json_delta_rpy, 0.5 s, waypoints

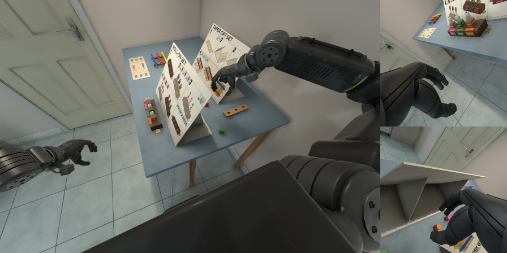R 444 -296 212, 2 3 -100, 85 53 3, 40, tips 12 13 104, 20 65 105, 5 66 105, -8 34 55, -18 33 50. L 423 241 99, 0 0 -100, -94 33 0, 36, tips 13 -15 104, 20 -63 105, 6 -63 105, -8 -34 55, -18 -32 50. Base. Camera 119 -28 539, 53 -22 -82, -38 -92 0

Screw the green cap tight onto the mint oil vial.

{"right": {"position": {"x": -73.0, "y": -6.1, "z": -150.2}, "rotation": {"roll": -1.2, "pitch": 0.9, "yaw": 12.9}, "thumb": {"thumb_x": 0.1, "thumb_y": -0.1, "thumb_z": 0.0}, "little": {"little_x": 0.2, "little_y": -0.1, "little_z": 0.0}}, "left": {"position": {"x": 0.0, "y": -0.1, "z": 0.0}, "thumb": {"thumb_x": 0.1, "thumb_y": 0.4, "thumb_z": 0.0}, "ring": {"ring_x": 0.0, "ring_y": -0.1, "ring_z": 0.0}, "little": {"little_x": 0.6, "little_y": 0.2, "little_z": -0.2}}}
